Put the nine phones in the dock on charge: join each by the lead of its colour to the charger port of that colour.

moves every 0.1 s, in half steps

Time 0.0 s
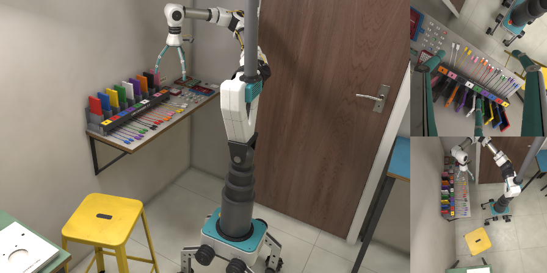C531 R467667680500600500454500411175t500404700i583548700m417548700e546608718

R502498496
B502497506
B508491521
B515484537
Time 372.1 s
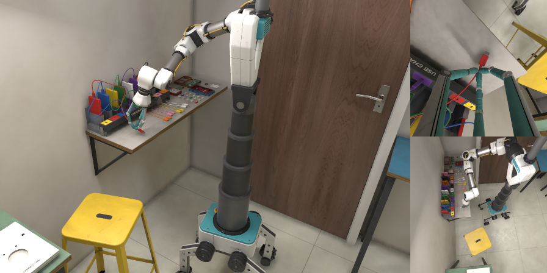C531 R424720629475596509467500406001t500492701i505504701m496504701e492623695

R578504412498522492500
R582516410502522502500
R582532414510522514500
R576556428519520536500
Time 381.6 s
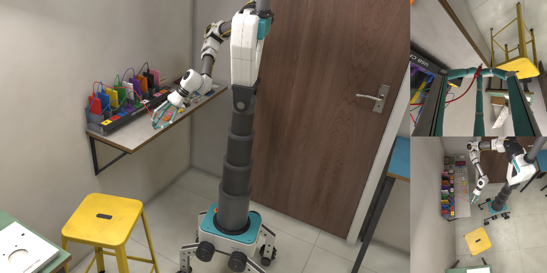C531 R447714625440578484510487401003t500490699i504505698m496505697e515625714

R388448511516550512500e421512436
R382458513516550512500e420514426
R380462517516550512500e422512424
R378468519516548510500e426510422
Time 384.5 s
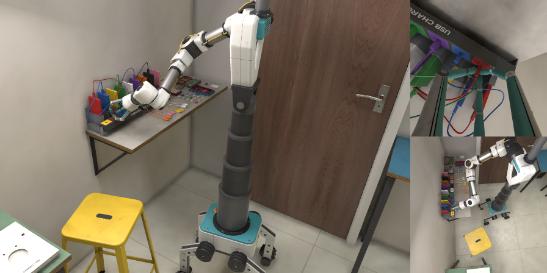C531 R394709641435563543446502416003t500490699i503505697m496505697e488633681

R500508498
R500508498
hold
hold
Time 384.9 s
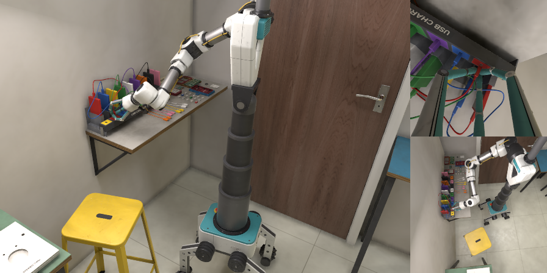C531 R394710641435563543446502416003t500490699i503505697m495505697e488633680

R502510498t500525489i475482485m527482485
R502512498t500535483i464476476m538476475
R502514498t500536482i463475475m539475474
R502516498m540475474
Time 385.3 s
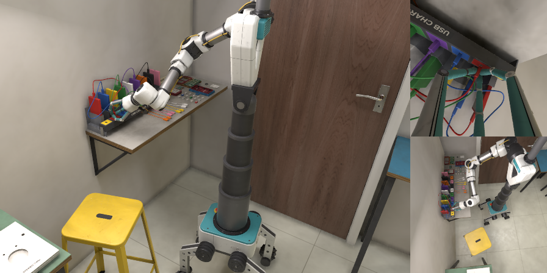C531 R394710641435563543446502416002t500491698i502506697m496505697e488634680

R502518498i463474475m539474474
R502520498
R504522496
R502520496
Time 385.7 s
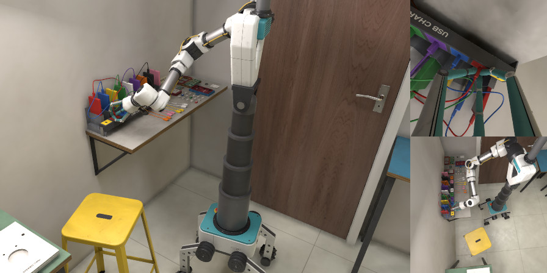C531 R394711642435562543446502416002t500491698i502506697m495505697e489634680

R502522498
R502524498
R502524498
hold
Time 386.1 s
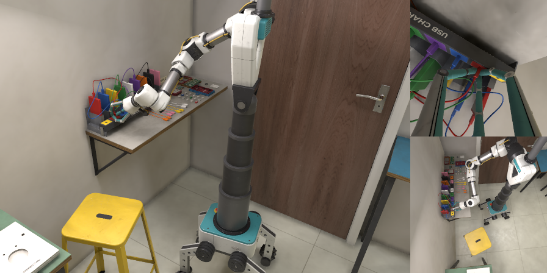C531 R394712641434562543446502416002t500490698i501505696m495505697e489635679

hold
R500514498
R500506498t500528488i472480483m532481482e498494502
R500498498t500510497i490493496m511493496e496490506
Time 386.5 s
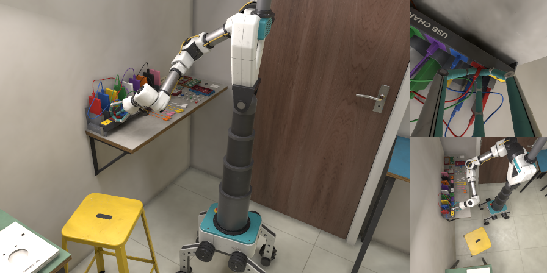C531 R394712641435562543446502416002t500490698i501505697m495505698e489635679

R500492498t500499500i500501500m499500500
R500492498t500499500i500501500m499500500
Rt500499499i501501499m499500499
Rt500499499i501500499m499500499
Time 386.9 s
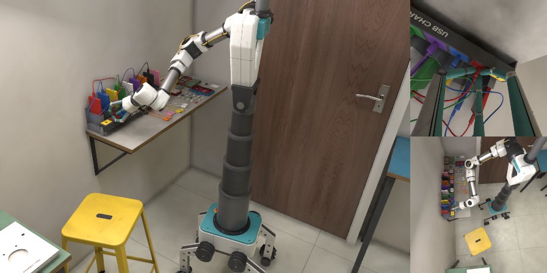C531 R394711641435563543446502416008t500487698i504507697m492506698e488633680

Rt500498500i502501500m498501500
Rt500498500i501501500
hold
R508490494i505502501m497501501
R520478486t500500501i507501502m496501501
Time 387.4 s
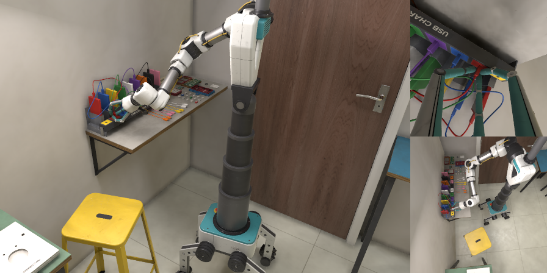C531 R394711641435563543446502416012t500485698i506508697m490507698e488633680

R535464479t500499501i508501502m495501501
R553456475
R571454478t500499501i503500501
R592458482500502500500t500499501e519500530
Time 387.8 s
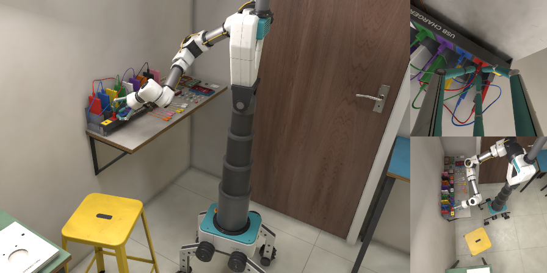C531 R401705638435563543447502416020t500484699i513509699m486508699e489633683

R608460493498506498500t500504500i497497500m503498500e527502539
R616458505492512496500t500505500i496497500e535504545
R611456523482522490500t500505500i496497500m503498500e543506553
R603454542470536485500t500504500i496498500m503498500e553504561
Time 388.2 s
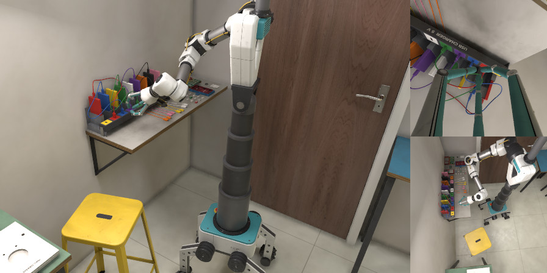C531 R420698638439567543442499419012t500488699i510506699m489506699e495633690

R593454560462546479500t500505500i496498500m503498500e560500567
R584452572457554475500t500505500i496498500m503498500e566496572
R580454578453558473500t500505500i496498500m503498500e572490576
R578454582451560473500t500505500i496498500m503498500
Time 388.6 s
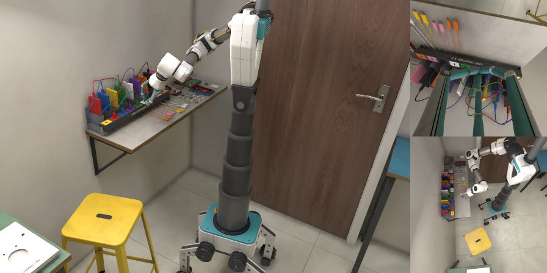C531 R436692649461584539421491440002t500494700i506504700m492504699e506633702

R578456584451560473500i496497500m503498501e582462588
R578458586451560473500m504498501e588442594
R576468588449560473500m505498500e600436592
R574482592449560473500t500506498i493495497m506497497
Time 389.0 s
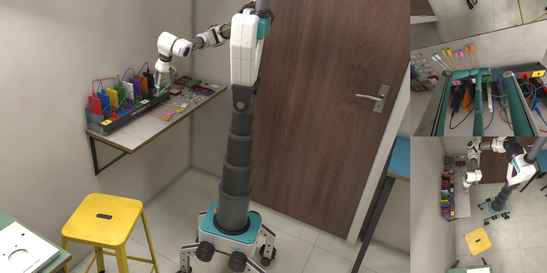C531 R449687661483596524405490470000t500495700i505504701m494503701e520626717

R556512585455552477500t500507498m506497497
R528550571468536483500
R499584550482522490500t500505498i494496497m505497498
R479606532492510494500t500499498i499498498m501499498
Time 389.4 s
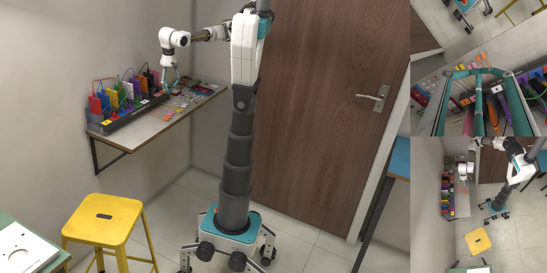C531 R458693675499600501400499500000t500496700i505504700m494503700e535622724

R474614519t500494499i505502499m496502499
R478610511t500492500i506503500m495503500
R484598508
R490578504t500497500
